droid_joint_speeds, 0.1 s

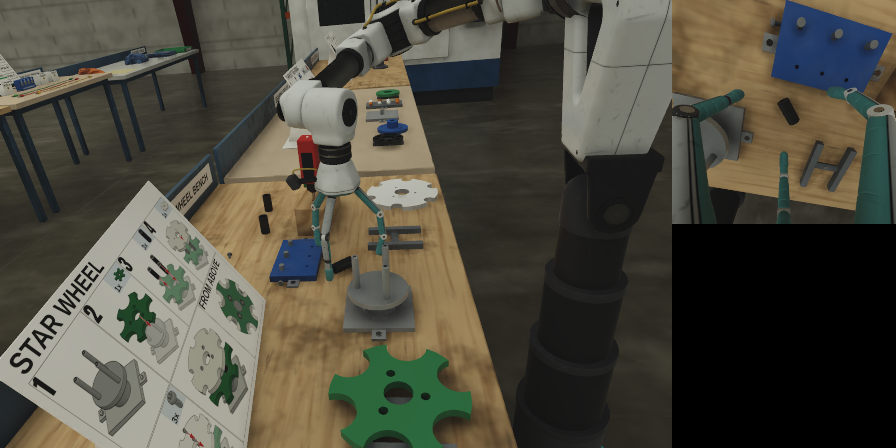R joints 77 40 -100 106 -106 75 -9, 423 -94 38, 1 0 -100, -20 -98 -1, 138, tips 0 -74 199, 69 39 199, -64 37 200. Torso joints 477. Base. Camera 265 684 515, 19 -87 -45, -98 -17 -9

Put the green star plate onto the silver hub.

[0.24, -0.06, 0.15, 0.54, -0.09, 0.12, 0.16, 0.22, 0.000, 0.000, 0.000, -0.030, -0.012, 0.007, 0.000, 0.000, 0.000, 0.000, 0.000, 0.000, 0.00]
